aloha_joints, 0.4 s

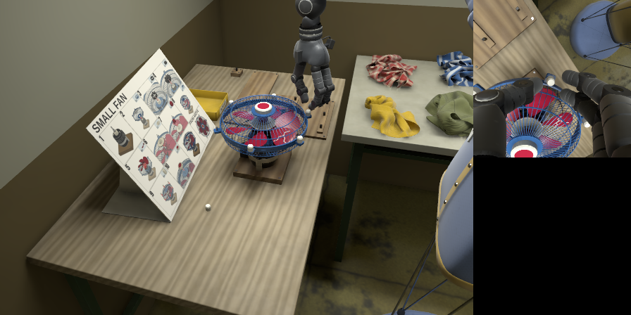R joints 139 42 -126 131 -64 31 28, 550 -198 202, -9 6 -99, -83 55 11, 26, tips 0 -25 177, 15 23 178, -15 23 178. Torso joints 622. Base. Camera 316 779 782, 35 -70 -62, -91 -41 -4
[2.426, 0.726, -2.198, 2.286, -1.112, 0.547, 0.494, 0.17, 0.000, -0.025, 0.177, 0.015, 0.023, 0.178, -0.015, 0.023, 0.178, 0.622, 0.000, 0.000, 0.000]

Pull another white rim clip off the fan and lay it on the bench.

[2.381, 0.734, -2.184, 2.289, -1.123, 0.510, 0.493, 0.17, 0.000, -0.026, 0.177, 0.015, 0.023, 0.178, -0.015, 0.023, 0.178, 0.622, 0.000, 0.000, 0.000]
